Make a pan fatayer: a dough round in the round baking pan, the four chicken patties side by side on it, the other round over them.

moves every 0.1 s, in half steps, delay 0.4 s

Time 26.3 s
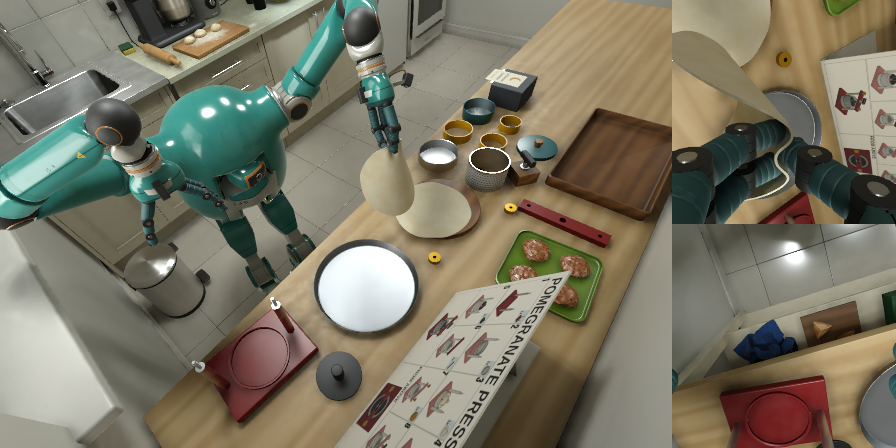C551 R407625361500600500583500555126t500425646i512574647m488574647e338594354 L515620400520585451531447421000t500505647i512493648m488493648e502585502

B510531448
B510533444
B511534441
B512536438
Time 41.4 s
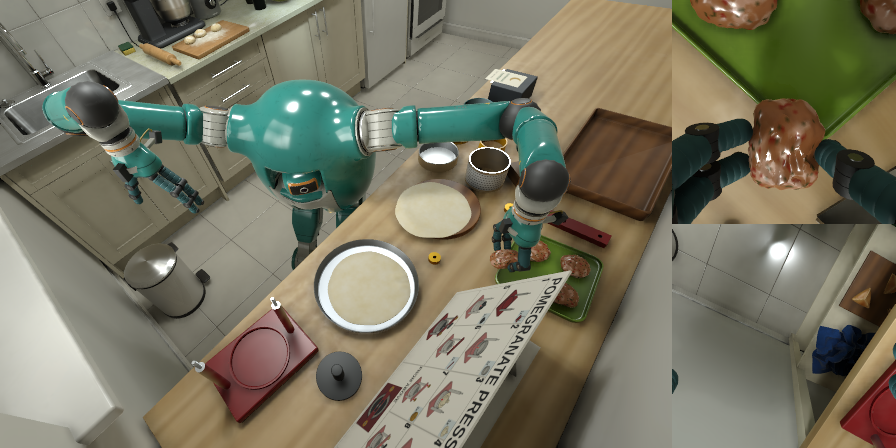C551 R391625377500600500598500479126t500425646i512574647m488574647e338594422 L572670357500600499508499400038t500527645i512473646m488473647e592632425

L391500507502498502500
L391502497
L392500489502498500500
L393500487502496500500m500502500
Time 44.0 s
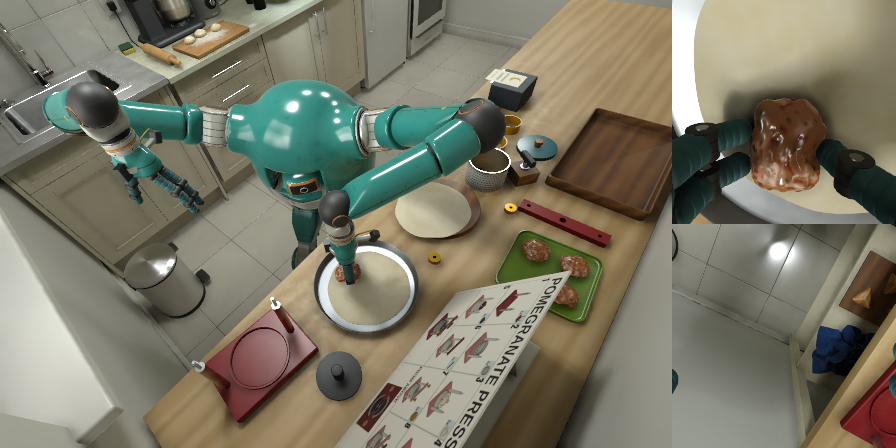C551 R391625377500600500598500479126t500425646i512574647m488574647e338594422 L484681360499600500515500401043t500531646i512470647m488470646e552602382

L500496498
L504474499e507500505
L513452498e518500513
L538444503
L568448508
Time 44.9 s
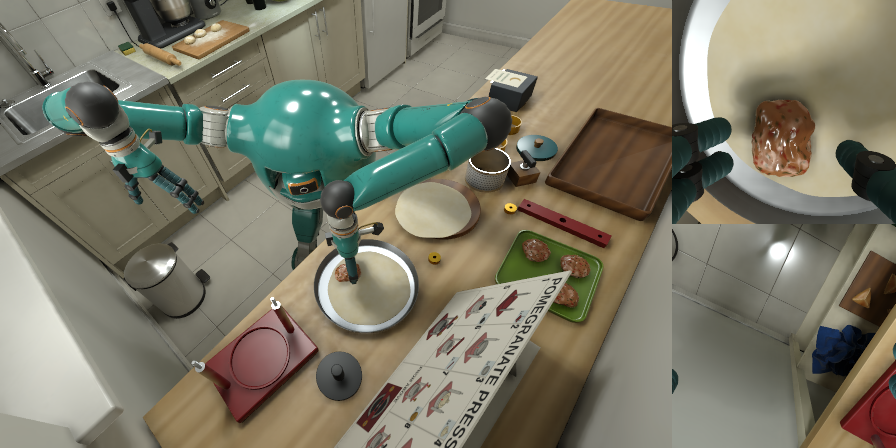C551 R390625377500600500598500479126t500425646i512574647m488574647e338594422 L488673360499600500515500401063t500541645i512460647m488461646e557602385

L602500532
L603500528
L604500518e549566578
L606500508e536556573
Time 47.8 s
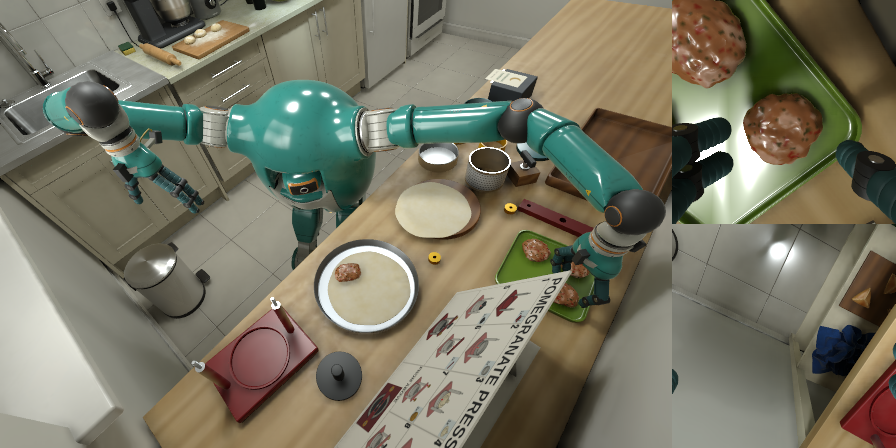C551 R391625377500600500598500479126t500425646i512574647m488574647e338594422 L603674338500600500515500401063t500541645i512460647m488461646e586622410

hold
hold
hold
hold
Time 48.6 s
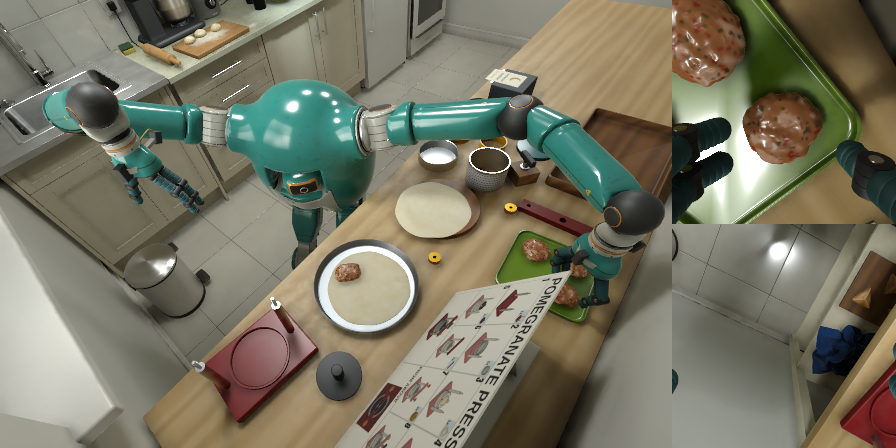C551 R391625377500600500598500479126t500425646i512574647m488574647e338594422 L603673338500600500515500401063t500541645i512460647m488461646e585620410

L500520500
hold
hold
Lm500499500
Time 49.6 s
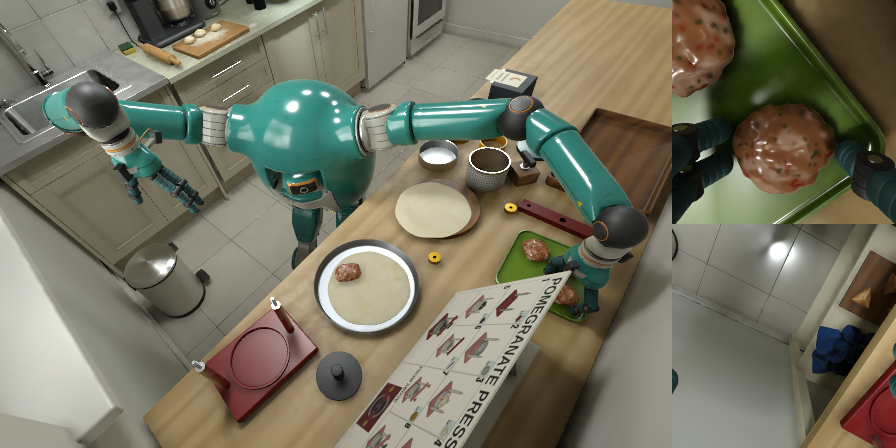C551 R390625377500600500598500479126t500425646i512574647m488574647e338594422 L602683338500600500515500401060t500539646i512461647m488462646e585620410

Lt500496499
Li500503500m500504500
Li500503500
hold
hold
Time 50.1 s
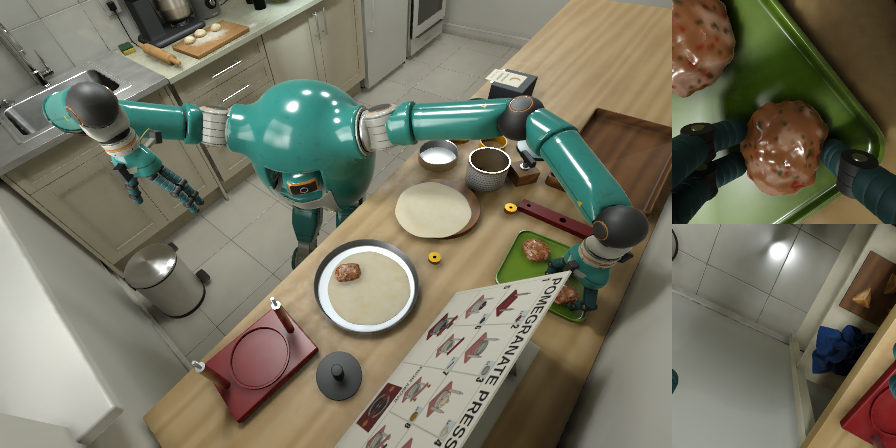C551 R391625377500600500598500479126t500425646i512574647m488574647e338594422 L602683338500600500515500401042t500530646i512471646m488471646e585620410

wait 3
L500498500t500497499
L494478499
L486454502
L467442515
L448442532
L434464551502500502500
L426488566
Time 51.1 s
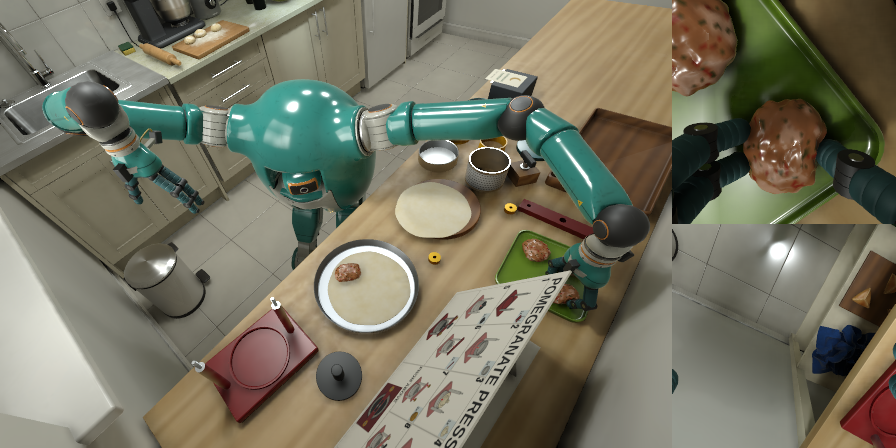C551 R391625377500600500598500479126t500425646i512574647m488574647e338594422 L602681338500600500515500401038t500528645i512472647m488472647e585620410

L420500573
L416500573e515518553
L412500562e509510540
L404502550e504506521
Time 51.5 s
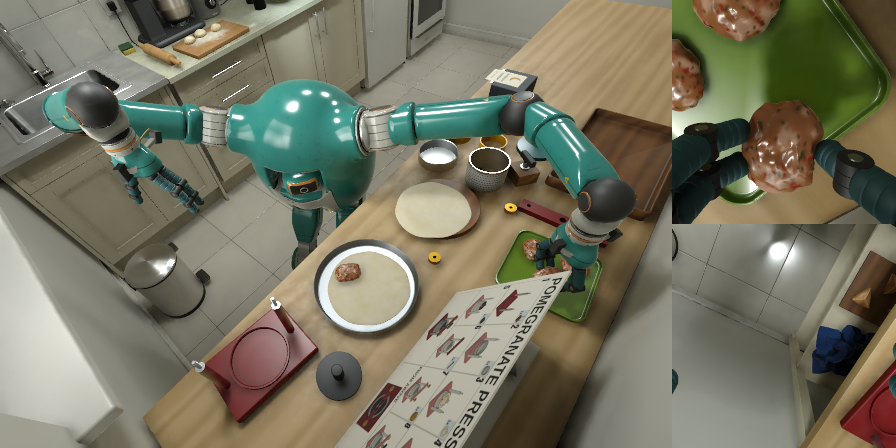C551 R390625377500600500598500479126t500425646i512574647m488574647e338594422 L592670344500600499515499401038t500527645i512472647m488473647e589623418

L397502533e499498496
L394502516e493488472
L393500498t500498500e486476451
L396500482m500502499
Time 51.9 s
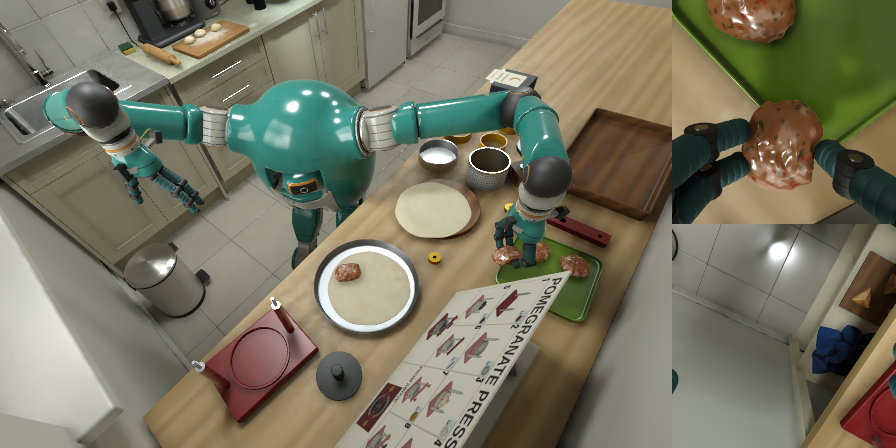C551 R391625377500600500598500479126t500425646i512574647m488574647e338594422 L575670359501600499515499401038t500527645i512472647m488473647e593627429

L397502472502500502500i500502500
L398502466t500498500
L399500464
L399500464m500502500
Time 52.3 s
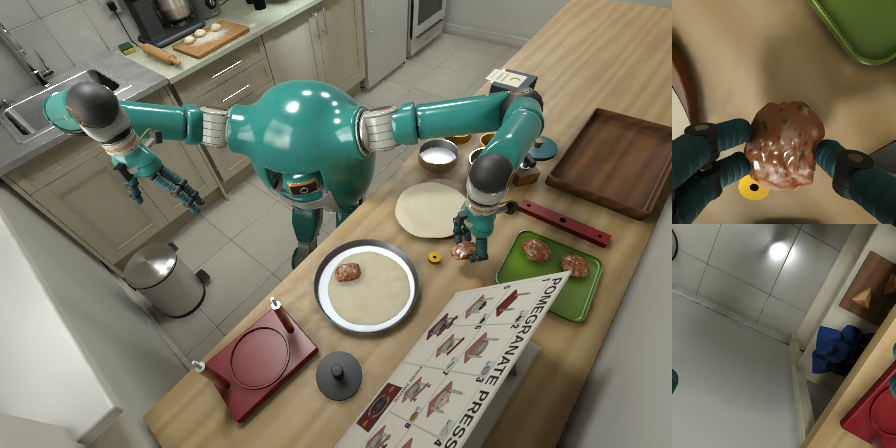C551 R391625377500600500598500479126t500425646i512574647m488574647e338594422 L553670363501600499515499401037t500527645i512472647m488473647e591625425

L401500462i500502499
L401500462t500498499e434472424
L399500464e430478427
L399502464i500502500
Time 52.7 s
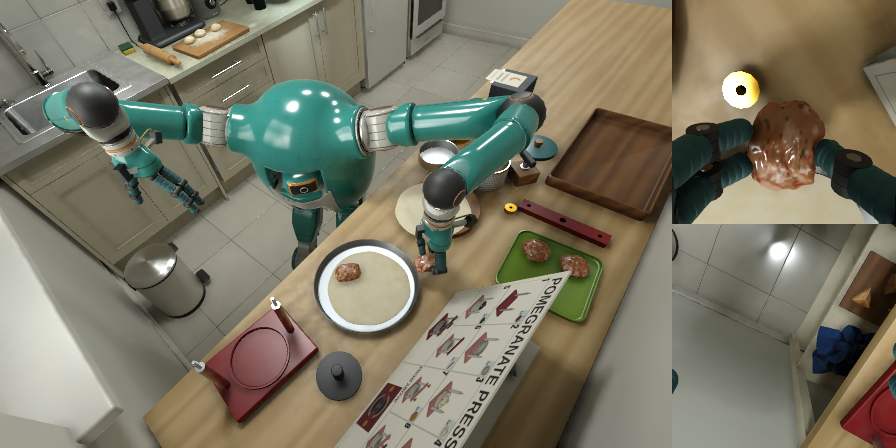C551 R391625377500600500598500479126t500425646i512574647m488574647e338594422 L531670356500600500515500401036t500526645i512473647m488474646e583617408

L403502465t500498500
L408510468
L430530480
L457546490m500502500
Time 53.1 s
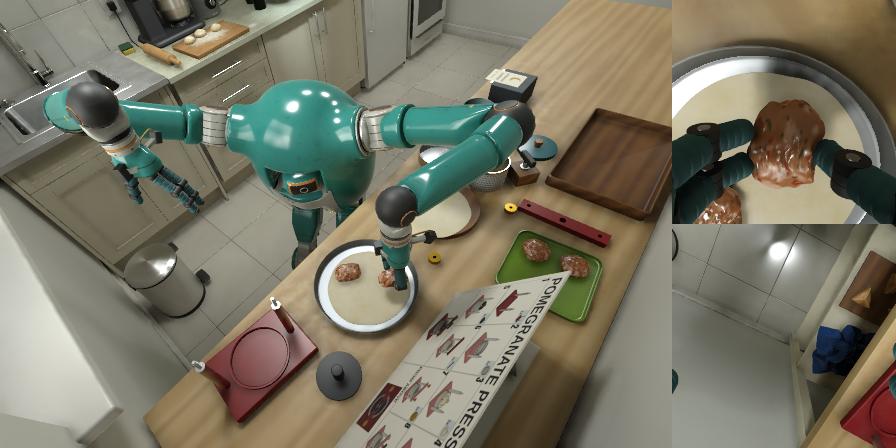C551 R391625377500600500598500479126t500425646i512574647m488574647e338594422 L509670348500600500515500401034t500526645i512474646m488474646e569611391

L480548497t500498500e483518481
L492540499
L498524500i500502500
Lt500497500
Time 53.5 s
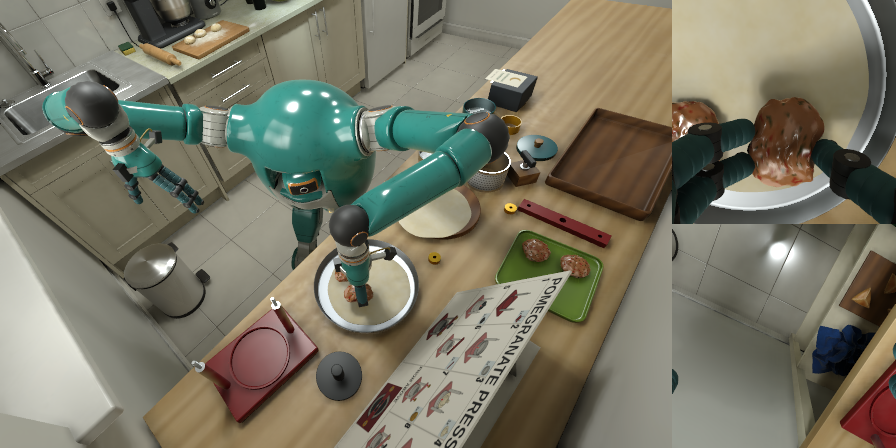C551 R390625377500600500598500479126t500425646i512574647m488574647e338594422 L490673342500600500515500401034t500525645i512474647m488475646e553607380

Lm500502500
Lt500497499
Li500502499
Lt500502500i500498500m500498500
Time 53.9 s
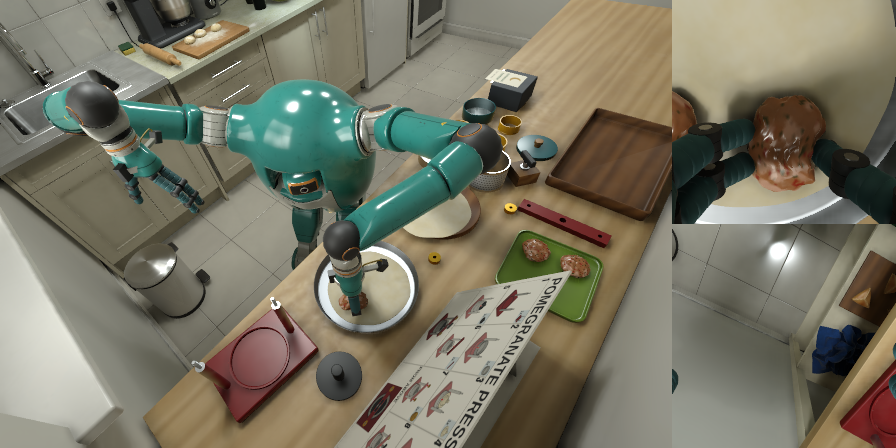C551 R391625377500600500598500479126t500425646i512574647m488574647e338594422 L487681341499600500515500401033t500525645i512475647m488475647e551610377

Lt500511500i500490500m500490500
Lt500516500i500486500m500485500
Lt500515500i500487500
Lt500509500
hold
Lt500501500
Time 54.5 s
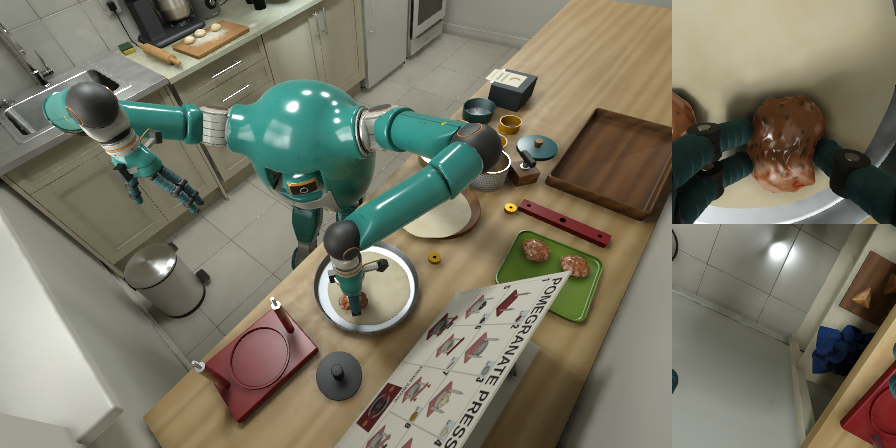C551 R391625377500600500598500479126t500425646i512574647m488574647e338594422 L487681341499600500515500401038t500527645i512472647m488472647e551610377

L500496500
L504474501
L514450502
L538436513500498500500
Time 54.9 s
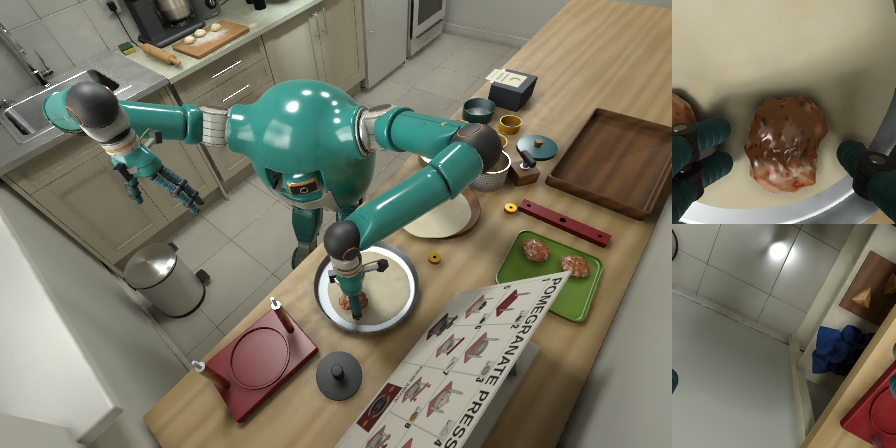C551 R391625377500600500598500479126t500425646i512574647m488574647e338594422 L487681341499600500515500401064t500542645i512460647m488460647e551610377

L563436523500496498500
L581450538500496500500
L589464548500496500500
L595472551502496500500
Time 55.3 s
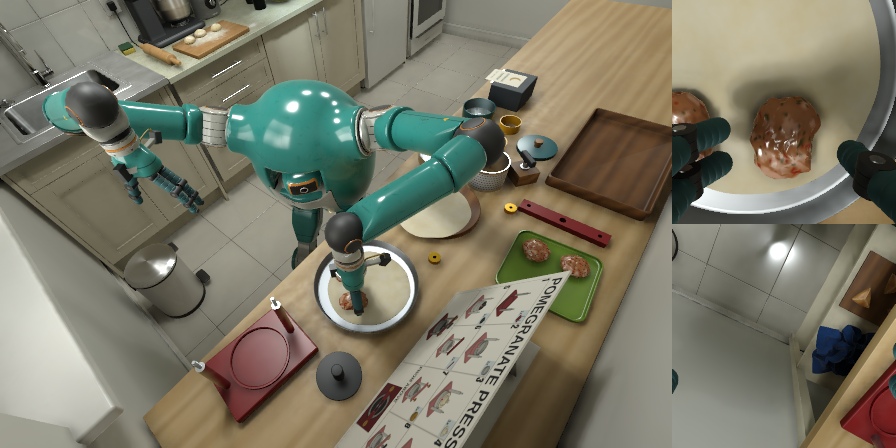C551 R390625377500600500598500479126t500425646i512574647m488574647e338594422 L489674342499600500515500401064t500541645i512460647m488460647e552608378

L597474547502496498500
L599480540502496498500
L604486530500496498500
L606494519500496500500
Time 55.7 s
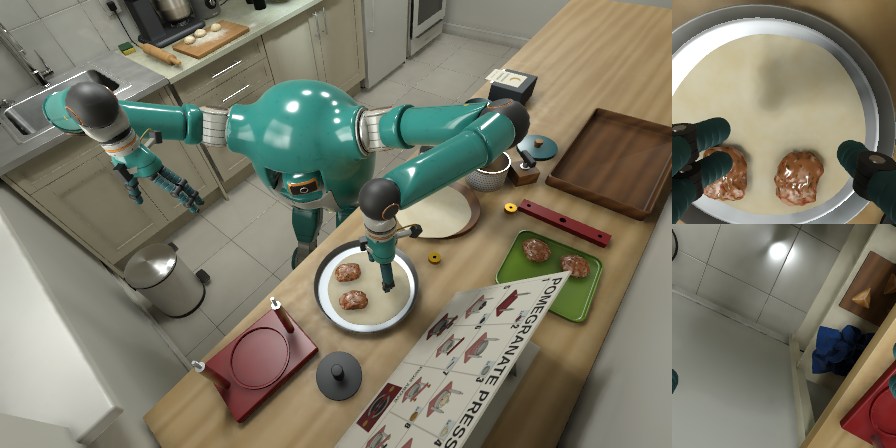C551 R391625377500600500598500479126t500425646i512574647m488574647e338594422 L507664350499600499518499402065t500541645i512460647m488460647e567608390

L610502509500496500500e542540564
L609508501500496498500e530528558
L611510495500496498500
L609512491500496498500
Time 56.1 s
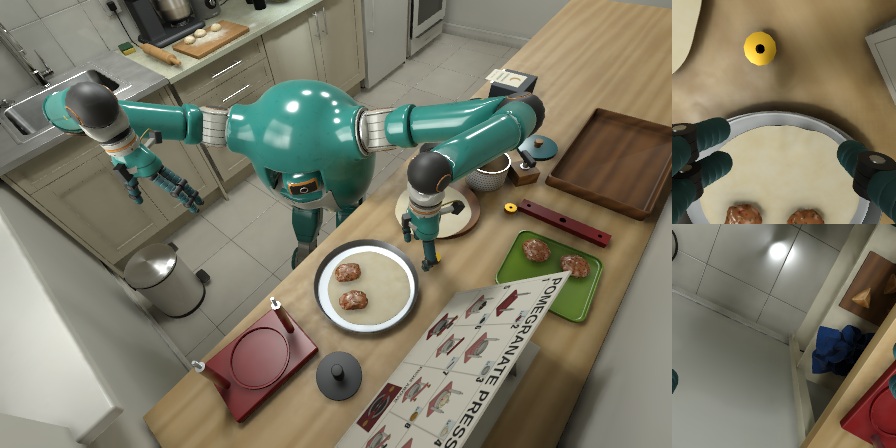C551 R391625377500600500598500479126t500425646i512574647m488574647e338594422 L529660358499600499521499402065t500541645i512460647m488460647e581615406

L609514491500496498500
L609514491500496498500
L609514491500496498500
L609512493498496498500
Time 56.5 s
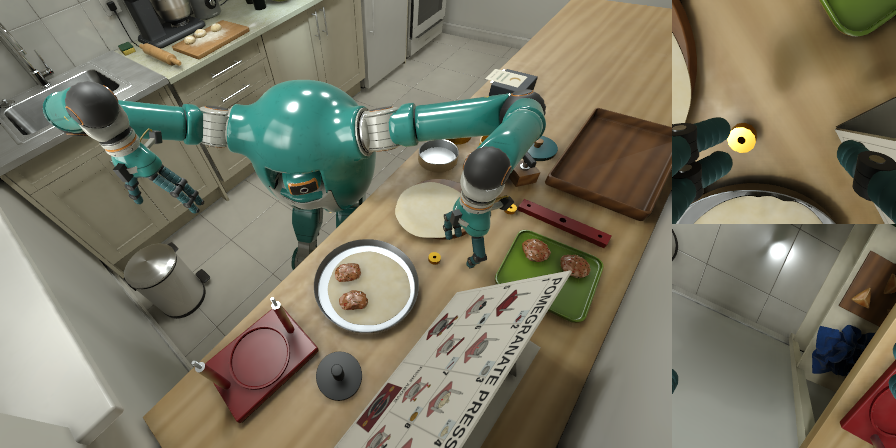C551 R391625377500600500598500479126t500425646i512574647m488574647e338595422 L553662358499600500524500403065t500541645i512460647m488460647e589623419

L609512493498496498500
L609512491498496498500e501498506
L611514491498496498500e499490496
L607518494500496498500
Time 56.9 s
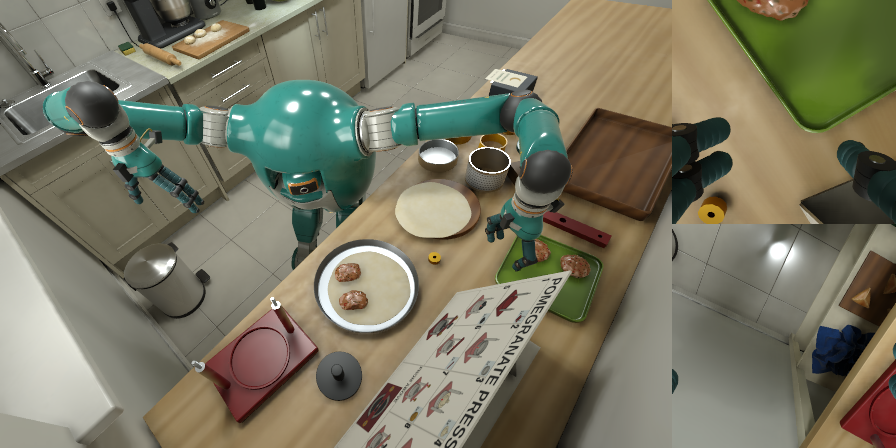C551 R391625377500600500598500479126t500425646i512574647m488574647e338594422 L576665357499600501527501404065t500541645i512460647m488460647e592627425

L600524499500496498500
L581526502
L558522504498498498500
L530512503
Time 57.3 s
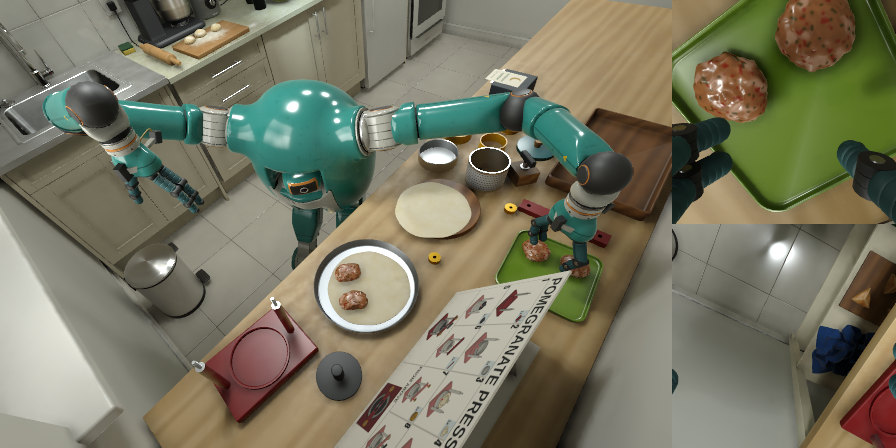C551 R391625377500600500598500479126t500425646i512574647m488574647e338594422 L600668355499600500530500405065t500541645i512460647m488460647e592627427

L510504500
hold
hold
hold
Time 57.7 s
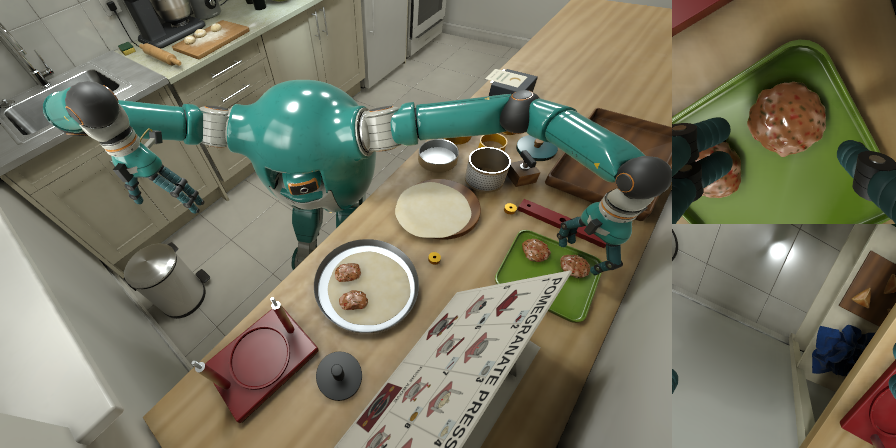C551 R391625377500600500598500479126t500425646i512574647m488574647e338594422 L615673356499600500532500405065t500541645i512460647m488460647e592627425

hold
L500524500
L500544500
L500546500
L500534498
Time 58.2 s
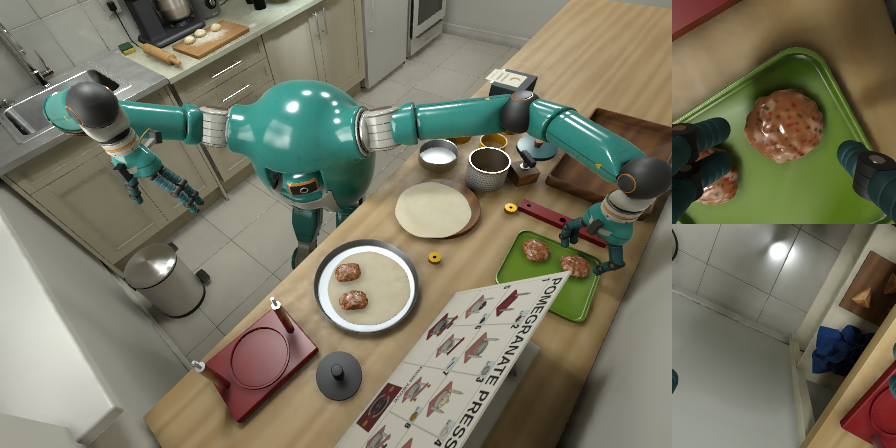C551 R391625377500600500598500479126t500425646i512574647m488574647e338594422 L616673356500600500532500405065t500541645i512460647m488460647e592627425

L500518500
L500506500
hold
hold
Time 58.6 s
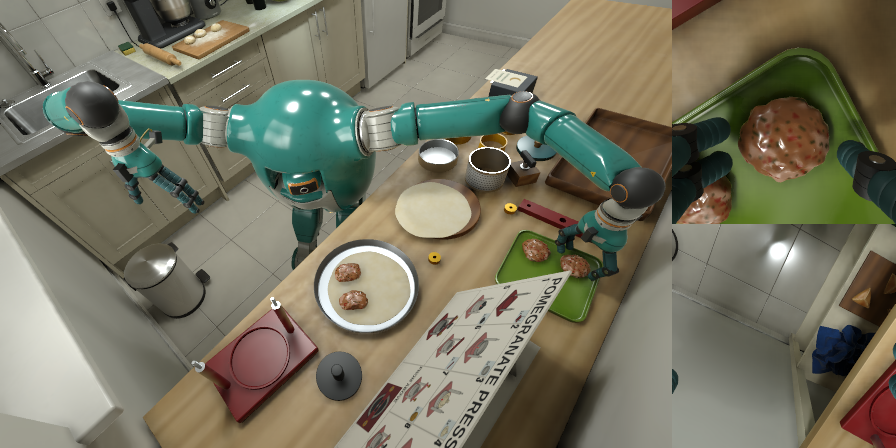C551 R391625377500600500598500479126t500425646i512574647m488574647e338594422 L616681355500600500532500405065t500541645i512460647m488460647e592628425

Lt500496500i500504500m500504500
Lt500488500i500512500m500512500
Lt500488500i500512500m500512500
Lt500488500i500512500m500512500
Lt500498500i500502500m500502500
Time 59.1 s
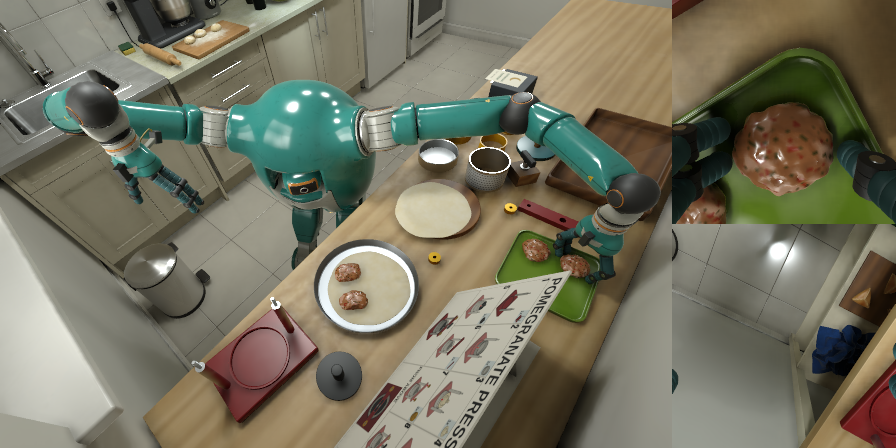C551 R391625377500600500598500479126t500425646i512574647m488574647e338594422 L616683355500600500532500405064t500541645i512460647m488460647e592629425

Lt500496499i500503499m500503499
Lt500496499i500503499m500504499
hold
hold
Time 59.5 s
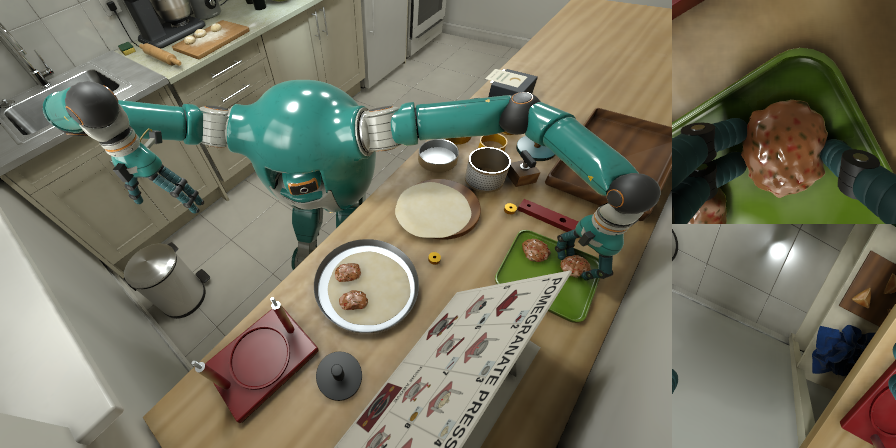C551 R391625377500600500598500479126t500425646i512574647m488574647e338594422 L616683355500600500532500405043t500530646i512471647m488470647e592629425

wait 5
L500496500
L496476499
L486454500
L461440501500502500500
L437436503500504500500
L416454504500506502500
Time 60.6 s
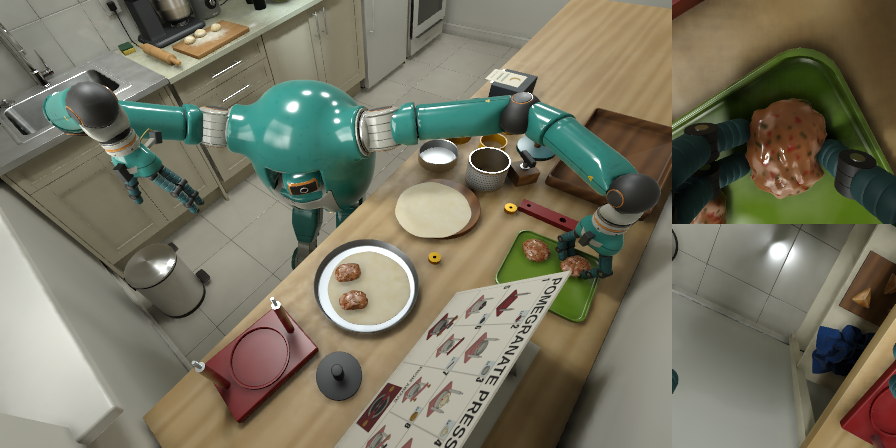C551 R391625377500600500598500479126t500425646i512574647m488574647e338594422 L616683355500600500532500405039t500529645i512473646m488472647e592629426

L400474505
L393484506502504502500e501496508
L393488508502504500500
L393488508502504500500
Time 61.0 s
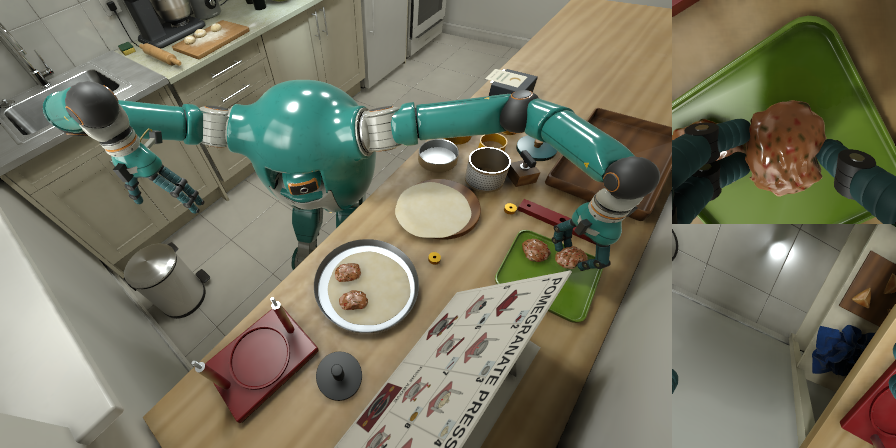C551 R391625377500600500598500479126t500425646i512574647m488574647e338594422 L608671356500600500531499405039t500529645i512473646m488472647e592628427

L393486506502504502500
L393486506502504502500t500497500
L393486506500504502500
L393486508500504502500i500502500m500502500
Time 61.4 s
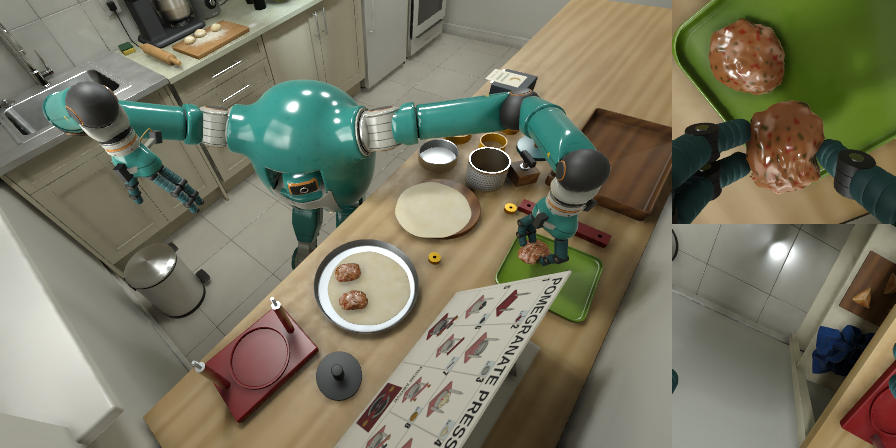C551 R391625377500600500598500479126t500425646i512574647m488574647e338594422 L587667357501600500528500404039t500528645i512473646m488473647e592628428

L393488508502506502500t500498499m500503500
L393492506t500498499
L393498506500504502500i500502500
L393506506500504502500
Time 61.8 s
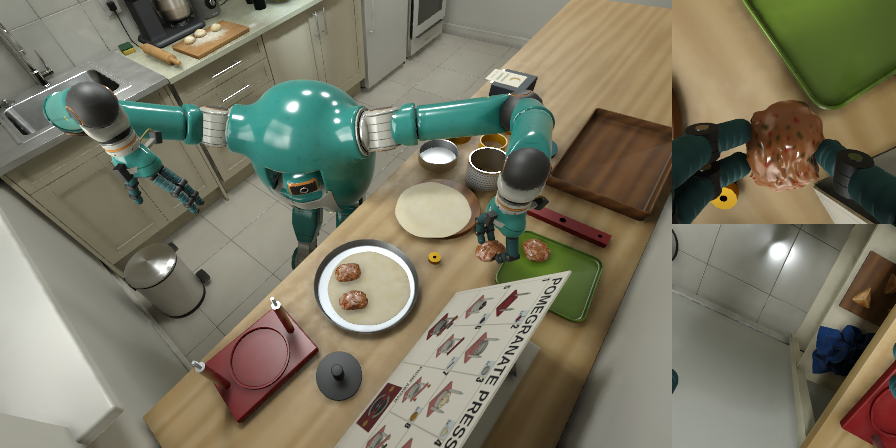C551 R391625377500600500598500479126t500425646i512574647m488574647e338594422 L564664358501600500525500403037t500527646i512473646m488473646e591626424

L395512508502504502500t500498500
L397520508502504502500
L397528506500504500500i500502500
L401534507500504500500t500497500m500502500
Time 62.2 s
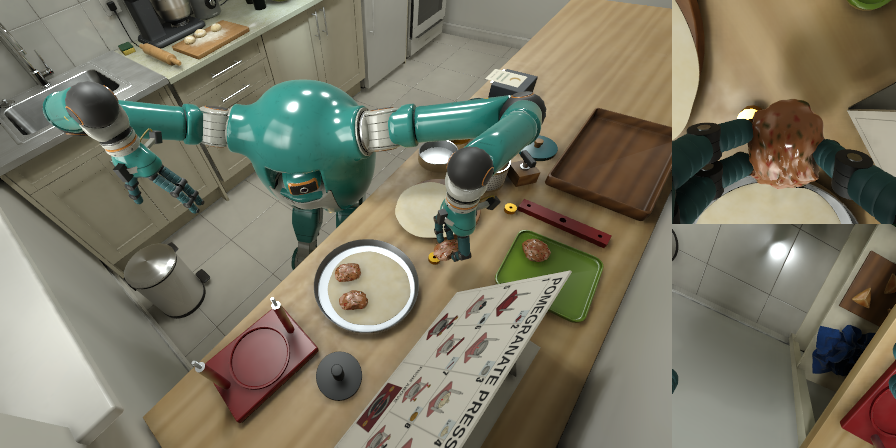C551 R391625377500600500598500479126t500425646i512574647m488574647e338594422 L541662360500600500522500402036t500527645i512474646m488474647e587621415

L410536507500504502500e451480443
L434546505500504502500m500503499
L461556503t500497499i500503499
L482550501500502502500m500503499
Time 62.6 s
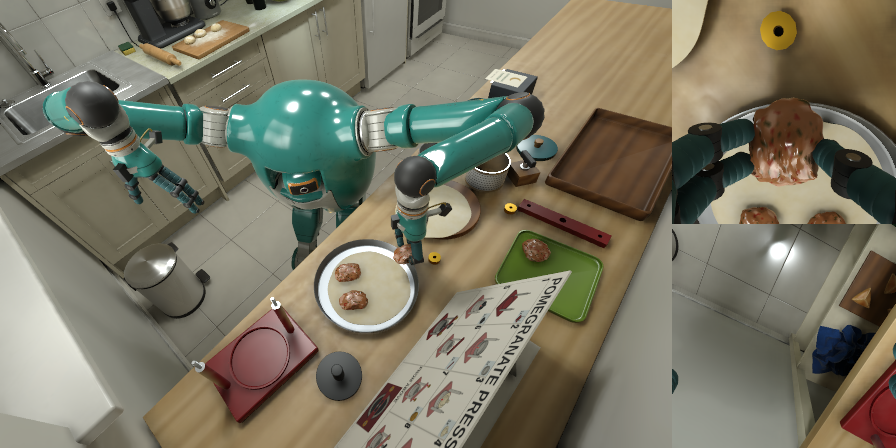C551 R391625377500600500598500479126t500425646i512574647m488574647e338594422 L518666361500600500519500402035t500526645i512475646m488474647e579614403

L492540501
L498522502i500502500
hold
L500502500
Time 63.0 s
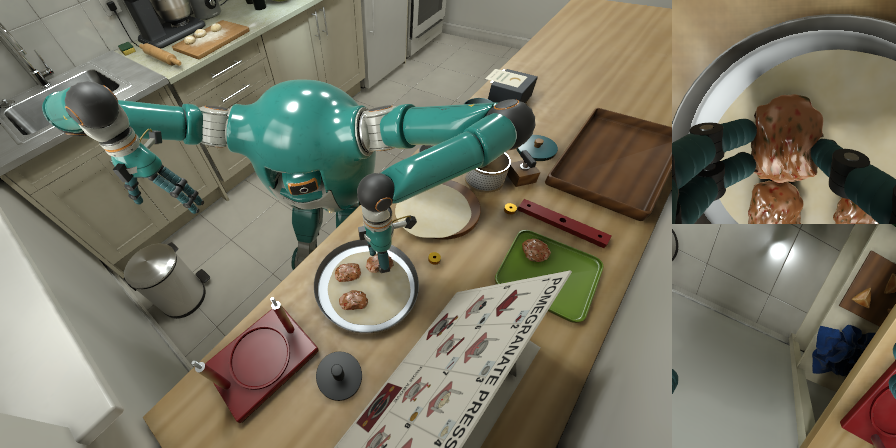C551 R390625377500600500598500479126t500425646i512574647m488574647e338594422 L504676362500600500516500401033t500525646i512475647m488475646e571611393

hold
hold
Lt500503500i500497500m500497500
Lt500511501i500489501m500489501
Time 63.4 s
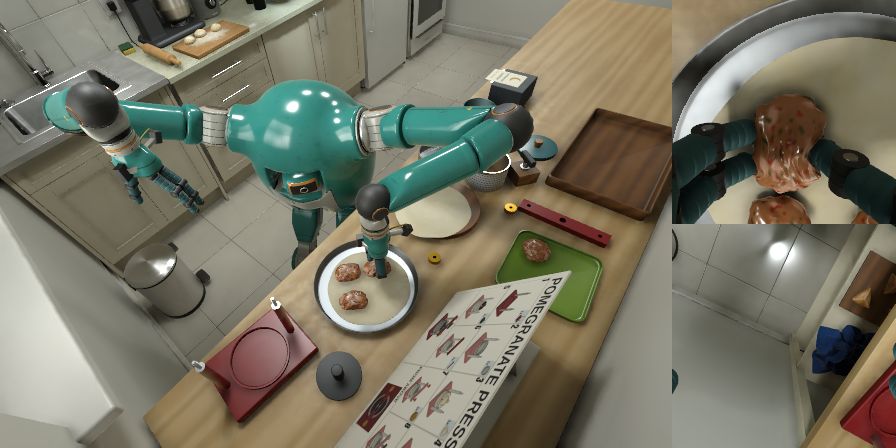C551 R391625377500600500598500479126t500425646i512574647m488574647e338594422 L502681362500600500515500401032t500525645i512476646m488476646e570611391

Lt500516500i500484500m500484500
Lt500514500i500486500
hold
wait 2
L500494500
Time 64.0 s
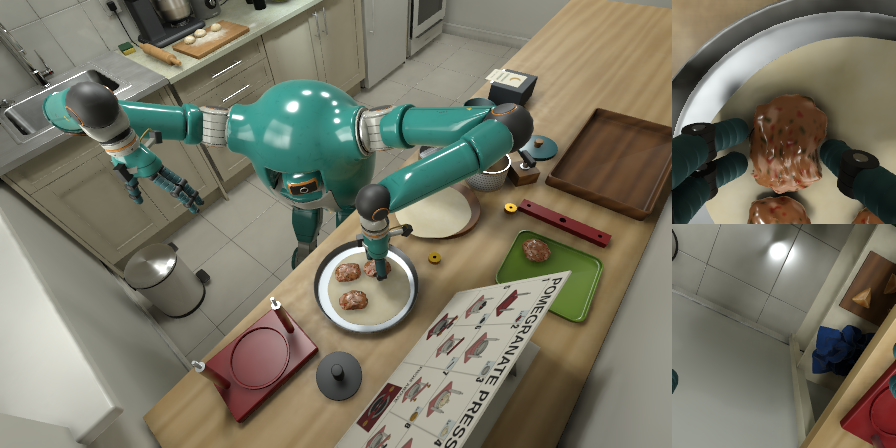C551 R391625377500600500598500479126t500425646i512574647m488574647e338594422 L502681362500600500515500401049t500534646i512468647m488467647e570611391

L504474499
L513452498
L540444501
L570446504
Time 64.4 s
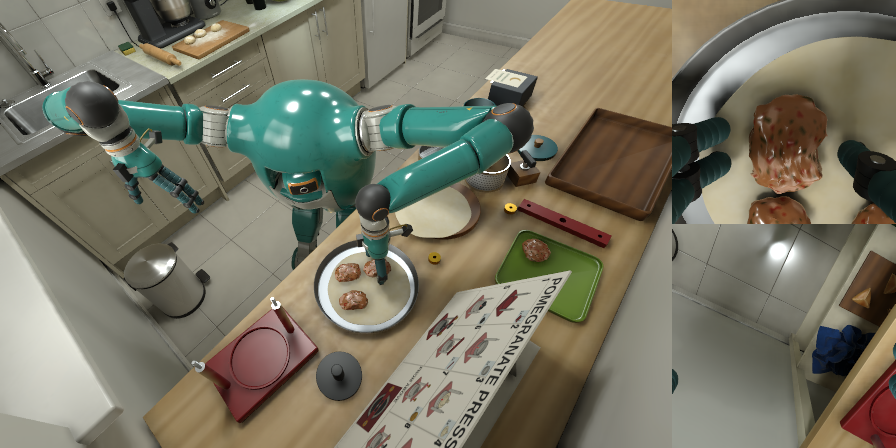C551 R391625377500600500598500479126t500425646i512574647m488574647e338594422 L502681362500600500515500401065t500542645i512460647m488460646e570611391

L593466504
L605488504
L609500505
L606502506
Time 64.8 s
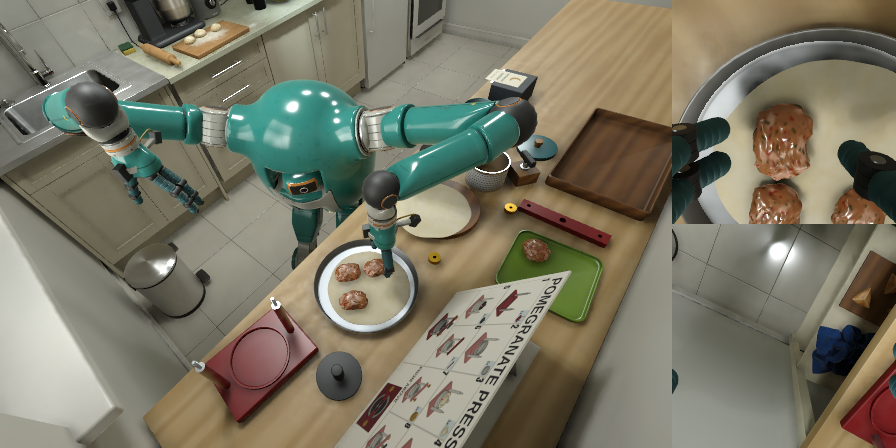C551 R390625377500600500598500479126t500425646i512574647m488574647e338594422 L508671362500600500515500401065t500542645i512459647m488459646e573611395

L606500506e535536569
L607500504e527530566
L609500505e522526563
L609500505
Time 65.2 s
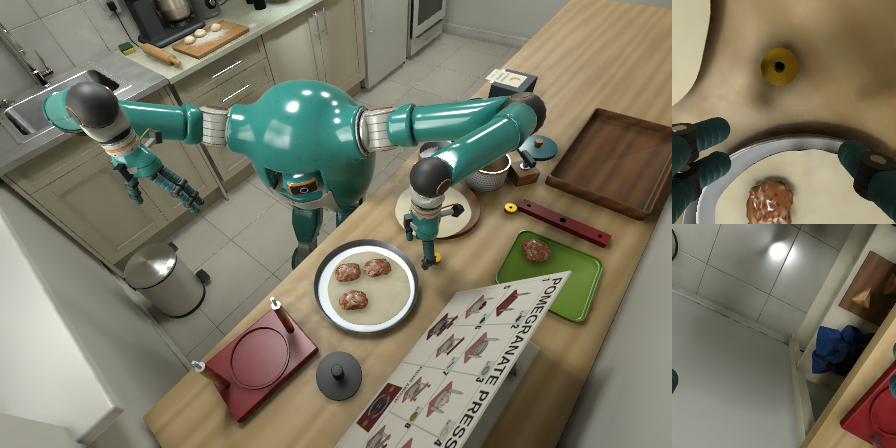C551 R391625377500600500598500479126t500425646i512574647m488574647e338594422 L531669364499600500516500401066t500542645i512459647m488459646e585619410

L609500505498502498500
L609500505
L607498504
L607500504e503508527
